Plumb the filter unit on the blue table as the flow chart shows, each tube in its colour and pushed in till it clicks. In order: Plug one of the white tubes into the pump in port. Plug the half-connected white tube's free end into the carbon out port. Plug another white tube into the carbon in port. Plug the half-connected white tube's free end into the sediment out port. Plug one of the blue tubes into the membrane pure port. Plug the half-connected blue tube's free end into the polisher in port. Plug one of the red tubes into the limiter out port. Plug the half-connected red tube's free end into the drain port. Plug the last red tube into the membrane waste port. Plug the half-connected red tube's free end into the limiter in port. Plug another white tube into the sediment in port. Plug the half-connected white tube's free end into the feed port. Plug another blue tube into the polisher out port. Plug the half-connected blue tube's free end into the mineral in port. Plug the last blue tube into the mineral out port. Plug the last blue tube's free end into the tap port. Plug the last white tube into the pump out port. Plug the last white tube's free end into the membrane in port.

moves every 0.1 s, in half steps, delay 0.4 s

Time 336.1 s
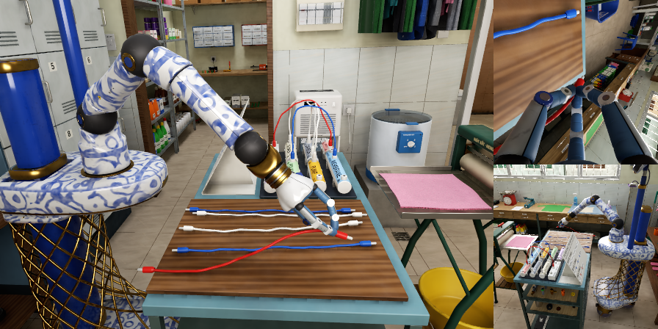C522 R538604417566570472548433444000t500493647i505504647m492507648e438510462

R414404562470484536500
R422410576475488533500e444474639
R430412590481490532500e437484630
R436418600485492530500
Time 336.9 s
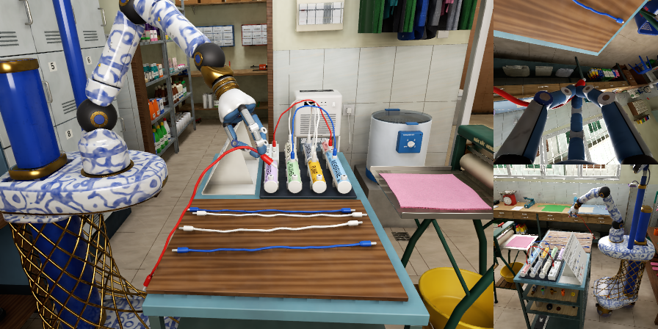C522 R500563436541576450586450494000t500493647i505504647m492507648e420483518

R449434618489492525500e436528577
R453442625489492525500
R460454630490492522500
R470466638491490519500
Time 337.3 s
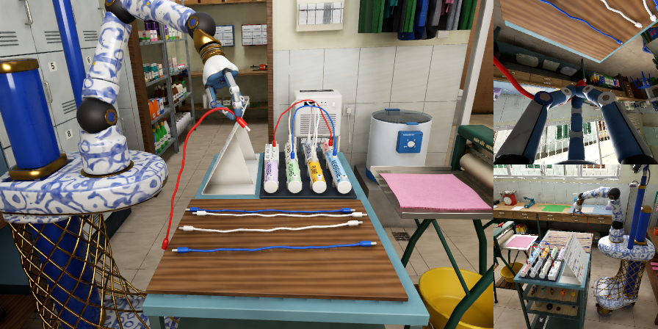C522 R489549455532578446593465504000t500493647i505504647m492507648e402483538

R478478640493488516500
R485492645494488513500
R492502646494490510500
R497508650493490508500
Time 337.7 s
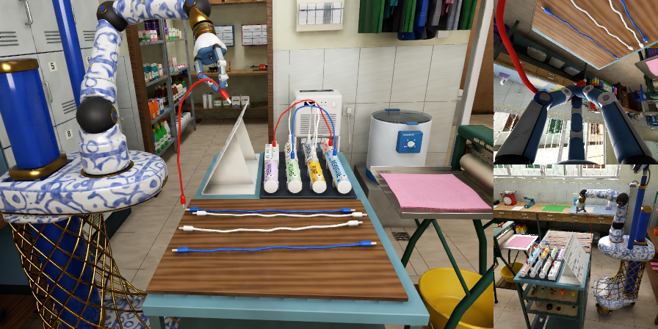C522 R477535483522578441598482513000t500493647i505504647m492507648e389489553

R497508650493488508500
R497510645495488507500e501536534
R497510645495488507500e510538533
R498510647495488507500e521538532
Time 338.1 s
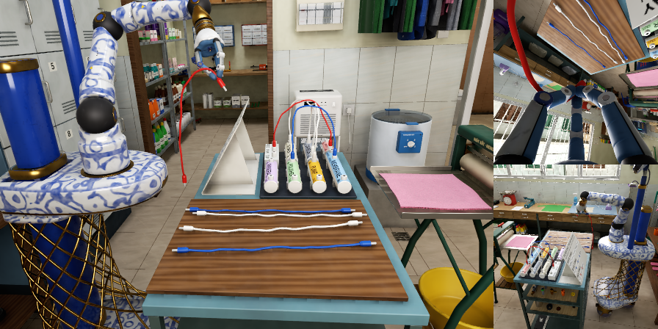C522 R474532513521576439597491522000t500493647i505504647m492507648e381496562

R497510638495488507500e531536528
R498508608497490506500e531530521
R499506577498492504500
R500504539
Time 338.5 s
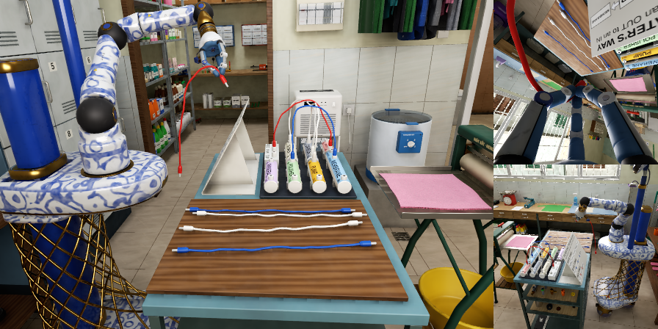C522 R474534543522574436595497530000t500493647i505504647m492507648e381504569

hold
hold
hold
hold
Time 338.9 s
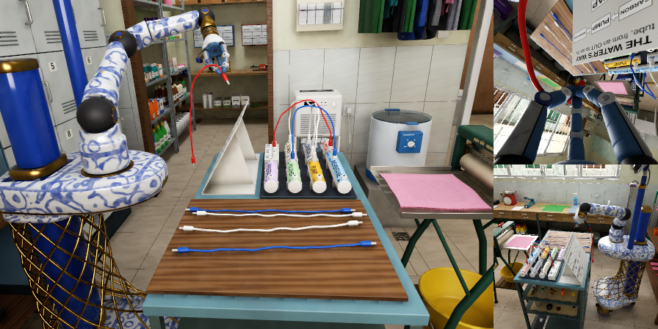C522 R474535566524572435593502537000t500493647i505504647m492507648e387510574

hold
hold
hold
hold
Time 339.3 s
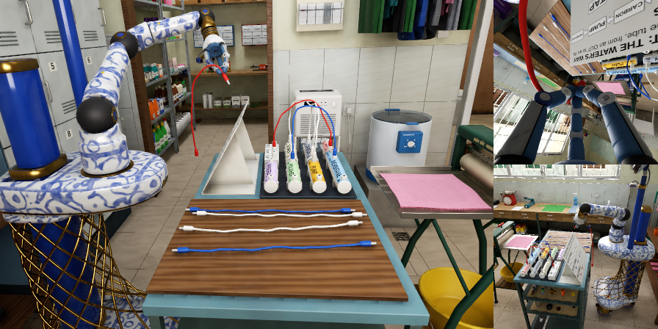C522 R474536568524573436593502537000t500493647i505504647m492507648e388511574

hold
hold
hold
hold
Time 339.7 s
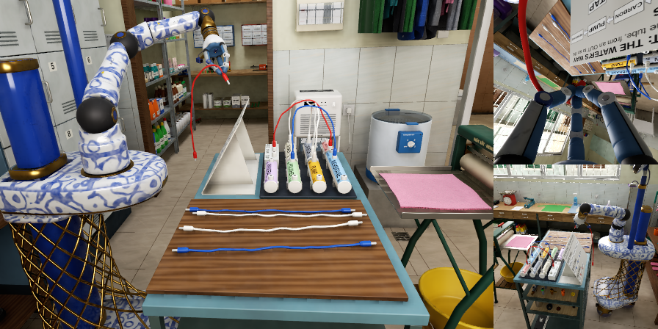C522 R474536568524573436593502537000t500493647i505504647m492507648e388511574

hold
hold
hold
Re502488492
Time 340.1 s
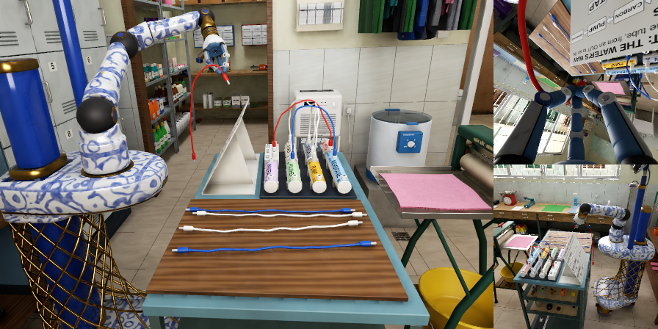C522 R474535568524573436593502537000t500493647i505504647m492507648e388511574

Re504466475
Re510450462
Re515446454
R500498500501500502500e519450454
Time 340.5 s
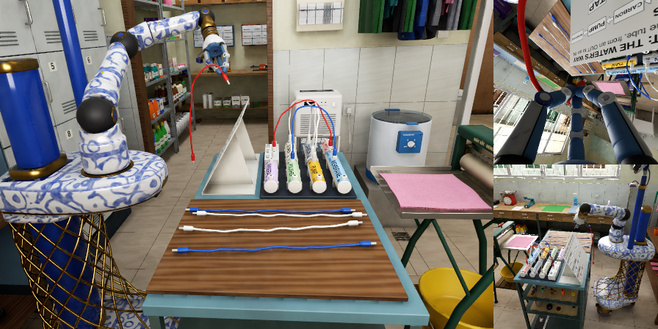C522 R474535568524573436593502537000t500493647i505504647m492507648e388511574

R500498500e523456456
Re526462457
Re528466456
R500500500502500499500e530470457
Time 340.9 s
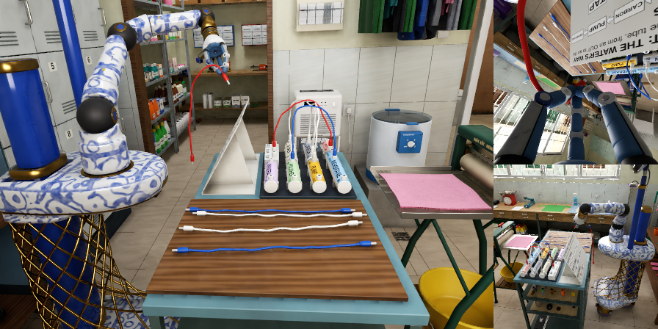C522 R474536568524572435593502537000t500493647i505504647m492507648e389502567

Re532474460
Re532480463
Re532484467
hold
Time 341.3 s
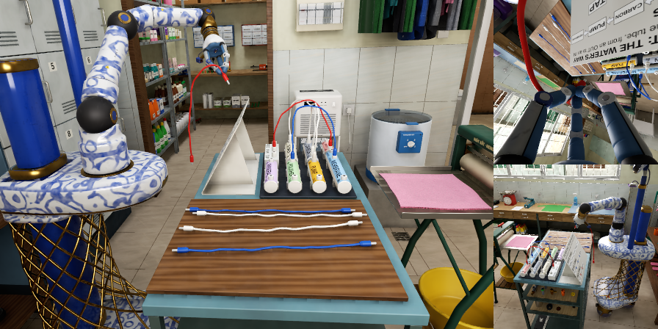C522 R474535568524573435593503537000t500493647i505504647m492507648e395494558

hold
hold
R499498498
hold
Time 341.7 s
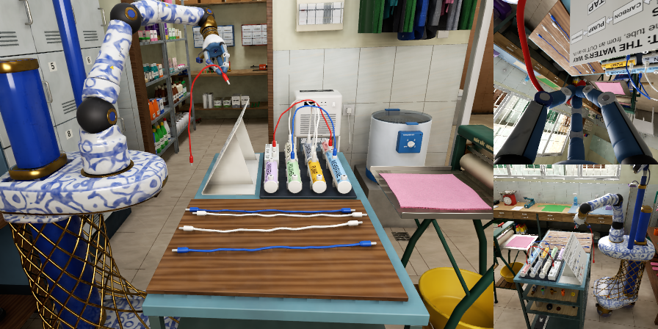C522 R474536568524573436593502538000t500493647i505504647m492507648e401490551

B500503500
R500500500 B500507500
B499510500
B499513499
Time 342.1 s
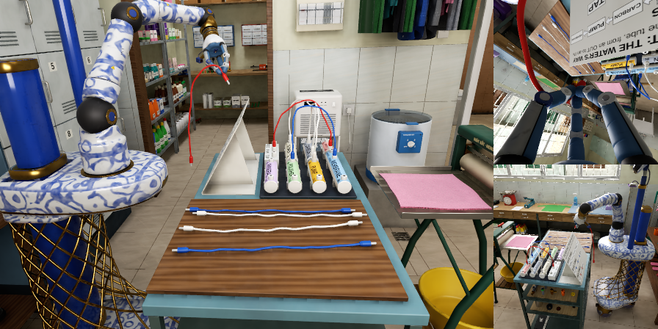C522 R474536568524573436593502538000t500492647i505504647m492507648e402489550

B499517499
B499521499
B498524499
B498527499
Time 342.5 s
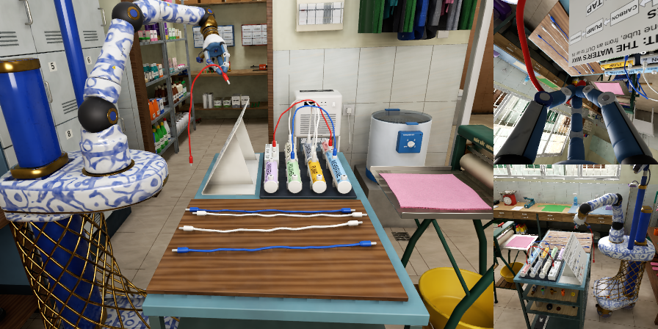C522 R474536571524573436593502538000t500492647i505504647m492507648e402489552

B498530499
B498533499
B498535499
B498537499
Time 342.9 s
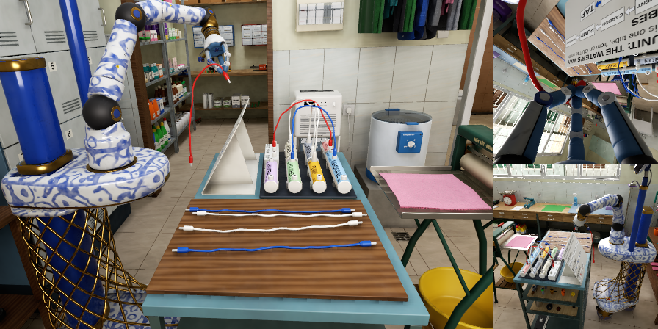C522 R474536579524573436593502537000t500492648i505504647m492507648e402489561

B497540499
B497543499
B497545498
B497546498
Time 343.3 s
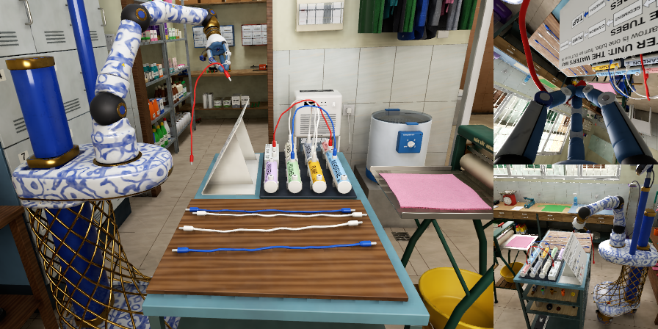C522 R474535592524573436593502537000t500492648i505504647m492507648e402489574

B497547498
B497548499
B497548499
B497548498
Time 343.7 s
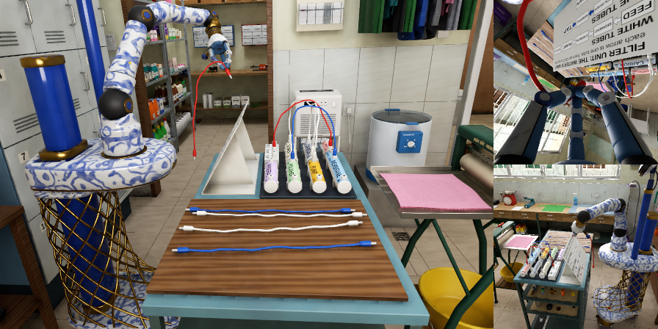C522 R474535609524573436593502537000t500492648i505504647m492507648e402489591

B497549498
B497548499
B497549498
B497548498
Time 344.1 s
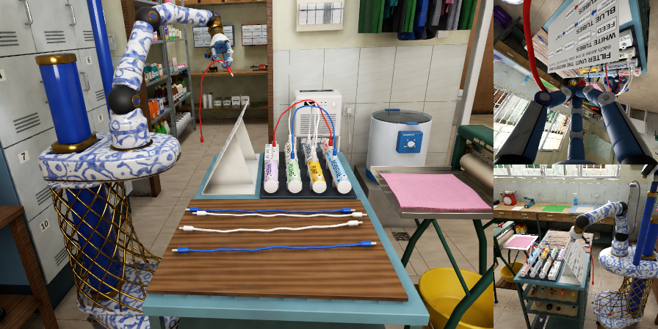C522 R475536628523573436593502536000t500492648i505504647m492507648e403489611

B497547498
B497546499
B497545499
B498543499
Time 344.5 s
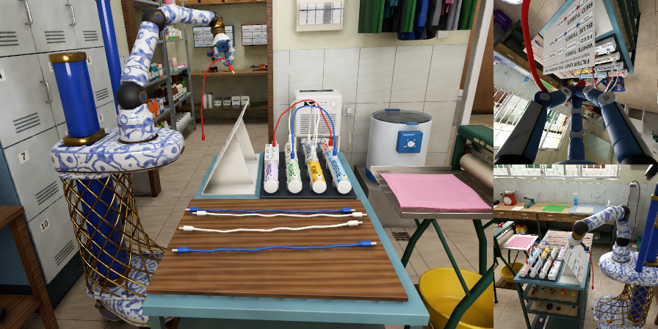C522 R475535648523573435593502536000t500492648i505504647m492507648e403489631

B498541498
B498539498
B497536499
B498534499
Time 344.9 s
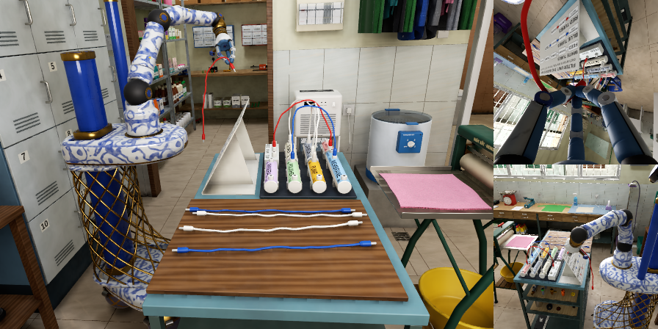C522 R476535667523573435593502535000t500492648i505504647m492507648e404489651

B498531499
B498529499
B498525499
B499522499
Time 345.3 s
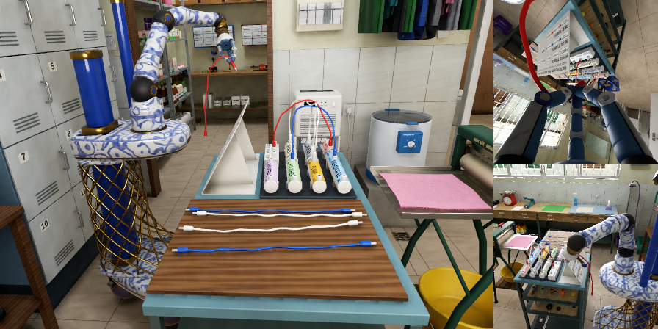C522 R477536683522573435594502535000t500492648i505504647m492507648e404489667

B499519500
B499516500
B499512500
B499508499
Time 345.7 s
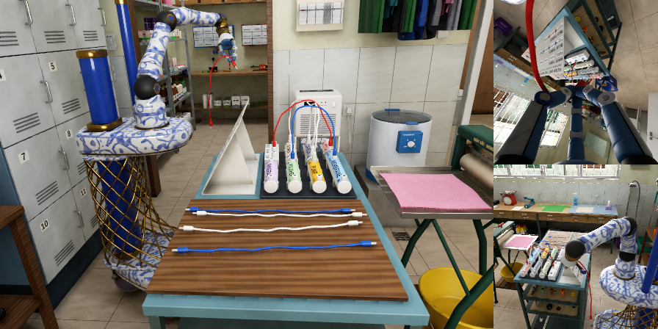C522 R477535695522573435594502535000t500492648i505504647m492507648e405489679

B500505499
B500503497
B500508487
B500518471
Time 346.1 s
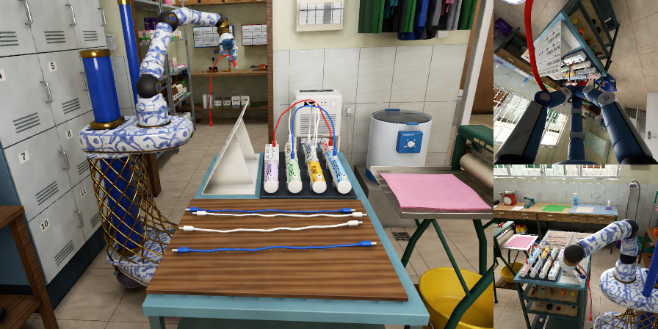C522 R478535702522573435594502535000t500492648i505504647m492507648e405489686

B501527456
B502533445
B502538438
B502540436
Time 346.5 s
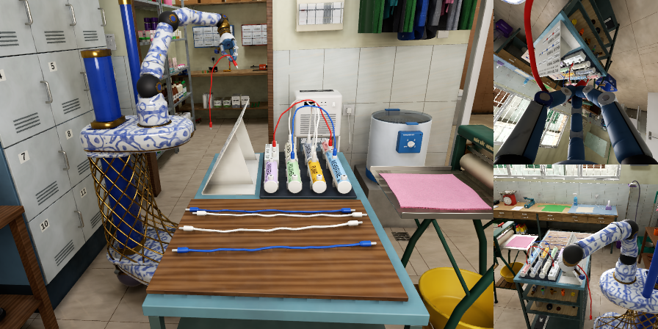C522 R479535702521573435594502533000t500492648i505504647m492507648e406489688

B502537440
B502532448
B501524460
B500515475
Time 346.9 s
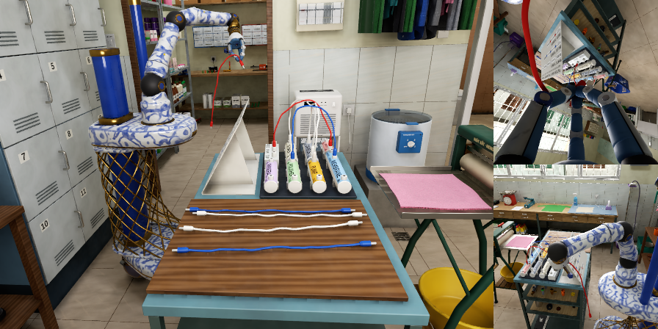C522 R489535698511573433598502518000t500492648i505504647m492507648e415489695

hold
B500502498
B500501499
B500502498
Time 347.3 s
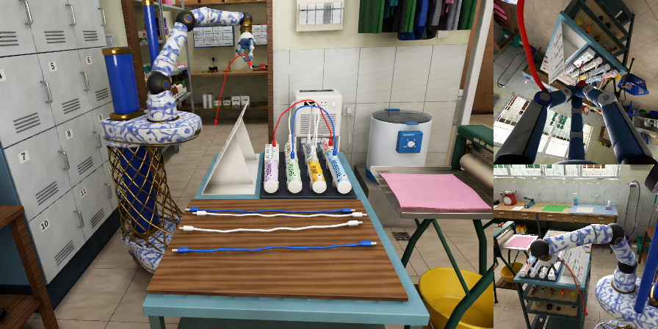C522 R497536694501573432600502505000t500492648i505504647m492507648e424489701

B500502497
B500503495
B500503494
B500504493
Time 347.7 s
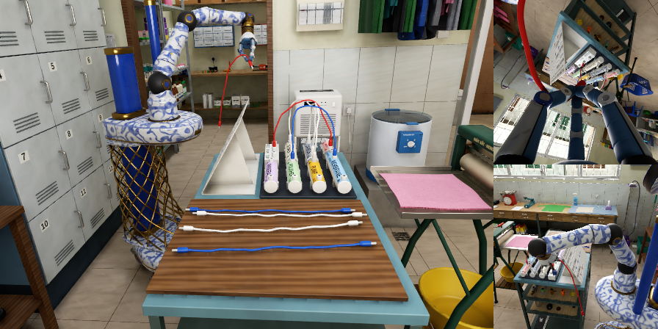C522 R499535692499573432600502502000t500492648i505504647m492507648e425489702

B500505492
B500506491
B500506490
B500506489
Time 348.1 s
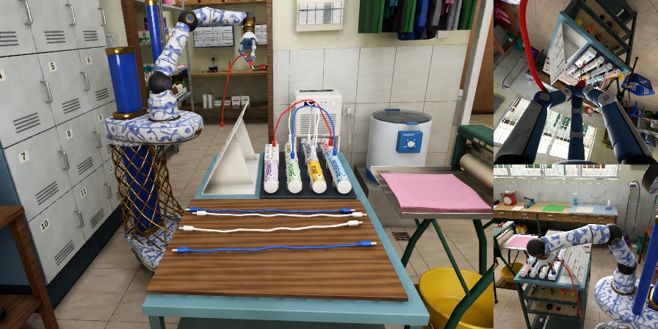C522 R500535692498573432600502500000t500492648i505504647m492507648e426489702

B501507488
B501508488
B500509487
B500509486
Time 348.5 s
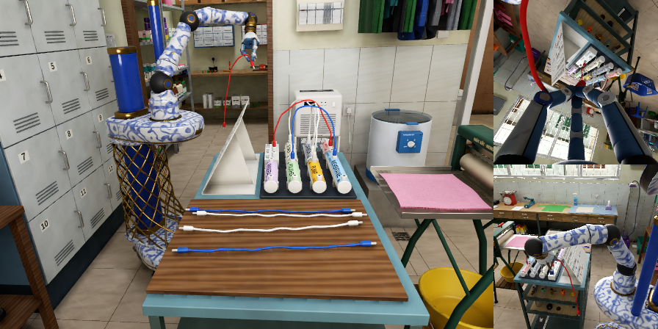C522 R501535691497573432600502498000t500492648i505504647m492507648e428489703

B500509486
B500509485
B500509484
B500510483
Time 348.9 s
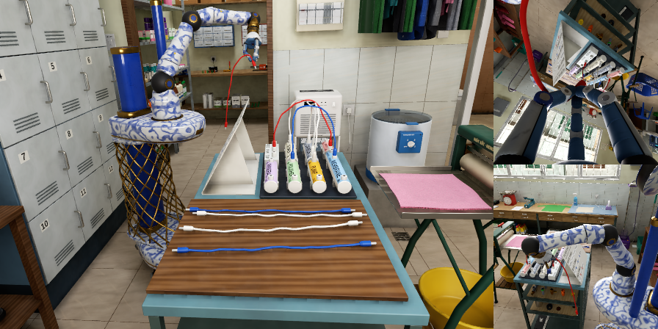C522 R504536689494573432600502494000t500492648i505504647m492507648e431489704

B500511483
B500511483
B500511482
B500511481
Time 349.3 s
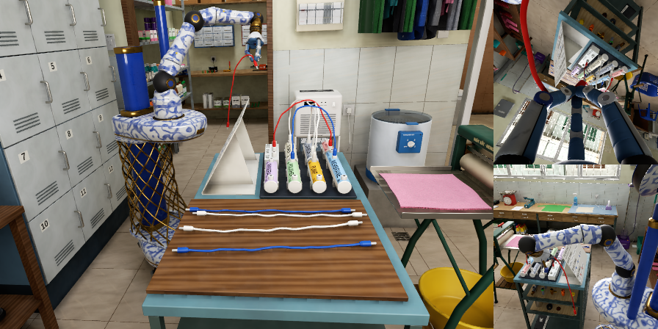C522 R506535687491573432599502490000t500492648i505504647m492507648e434489705

B500511482
B501511482
B501512482
B500512481
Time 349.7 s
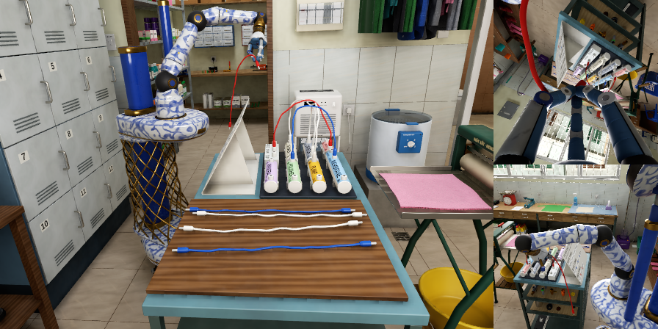C522 R508535685488573433599502485000t500492648i505504647m492507648e437489706

B500511481
B500511481
B500511482
B500511482
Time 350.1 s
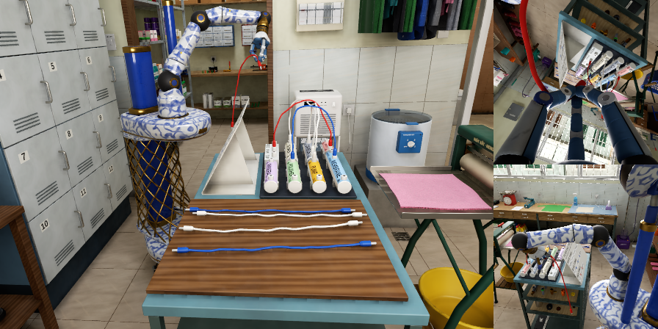C522 R511535682484573433598502479000t500492648i505504647m492507648e441489707

B500511483
B500511482
B500511483
B500511483
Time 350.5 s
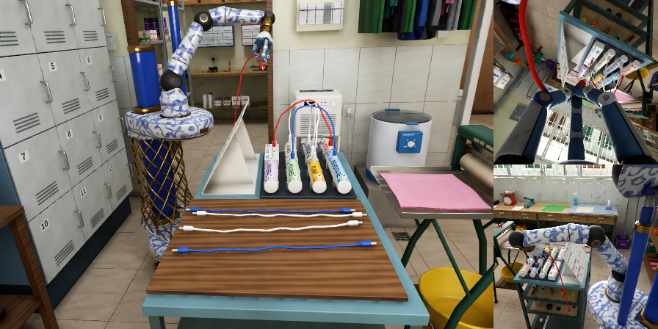C522 R513535679480573434597502474000t500492648i505504647m492507648e445489708

B500510484
B501509484
B501509485
B500509486
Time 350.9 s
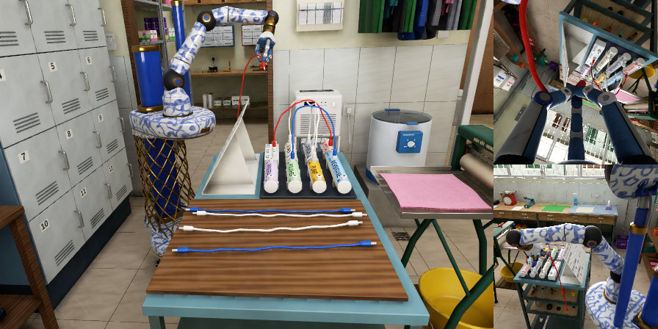C522 R516535676477573435595502469000t500492648i505504647m492507648e449489709

B500509486
B500508487
B500508488
B500507489
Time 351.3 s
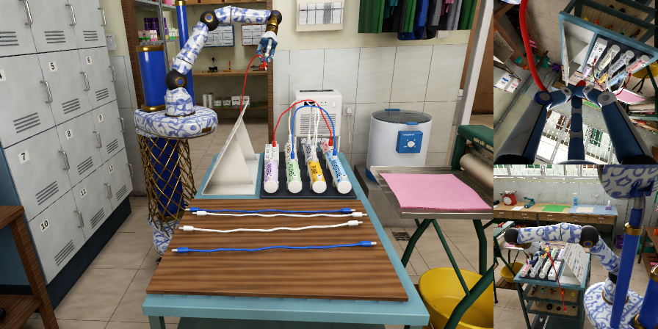C522 R518535673474573437594502465000t500492648i505504647m492507648e452489709

B500506490
B500506490
B500505491
B500505492
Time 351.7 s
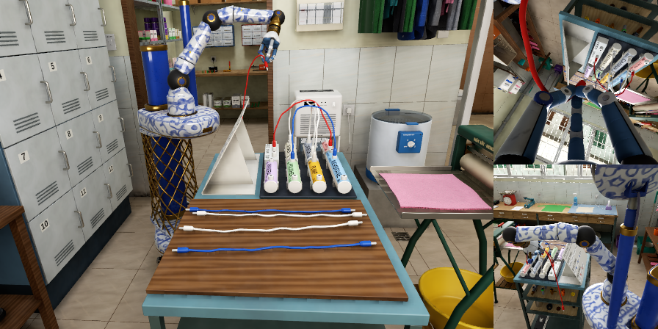C522 R519536671472573438592502461000t500492648i505504647m492507648e455489709

B500504494
B500503495
B500502496
B500502496
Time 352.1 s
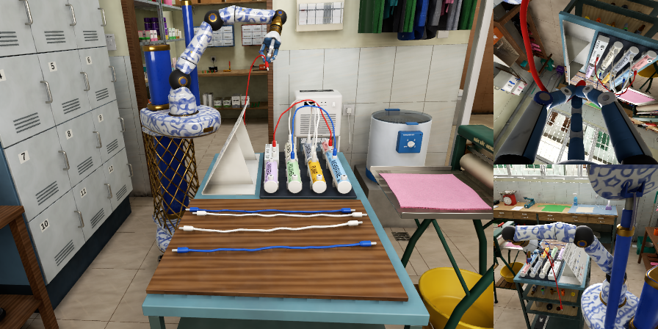C522 R520535669470573438591502458000t500492648i505504647m492507648e457489709

hold
hold
B500504495
B500512482
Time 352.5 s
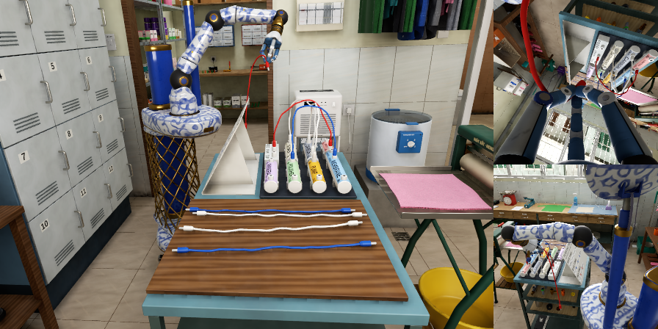C522 R520535668469573439590502457000t500492648i505504647m492507648e459489709

B501521466
B501526457
B501525459
B500517472
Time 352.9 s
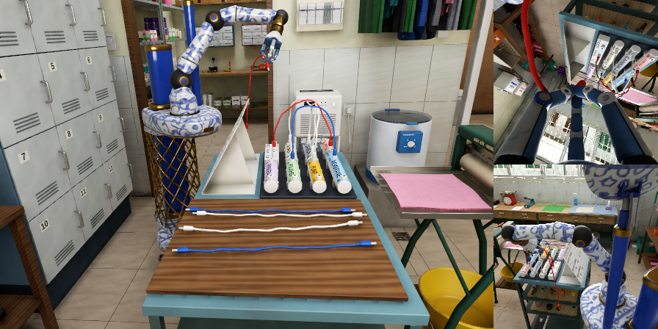C522 R520535668469573439590502456000t500492648i505504647m492507648e459489709

hold
B500502497
B500501498
B500502497
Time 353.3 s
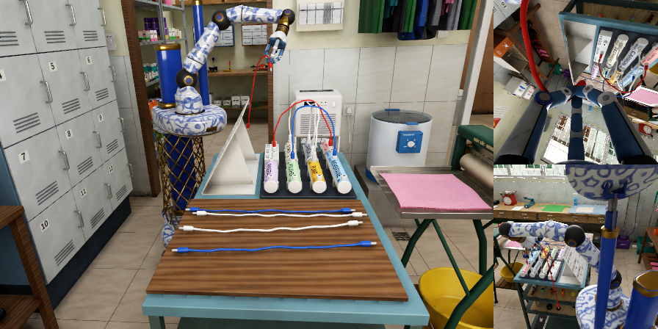C522 R524536661462573443585502447000t500492648i505504647m492507648e467489709

B500503497
B500503496
B500503494
B500504493
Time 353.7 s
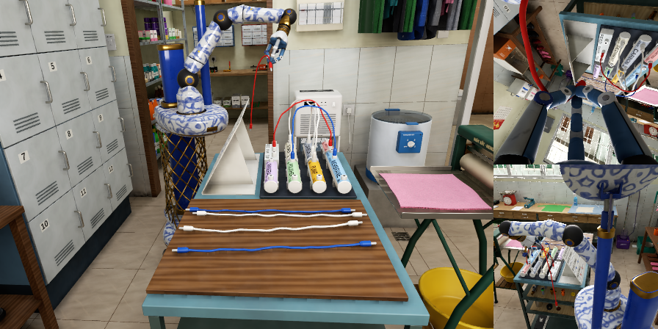C522 R524535659461573444583502445000t500492648i505504647m492507648e469489708

B500505492
B500506491
B500506490
B500507489
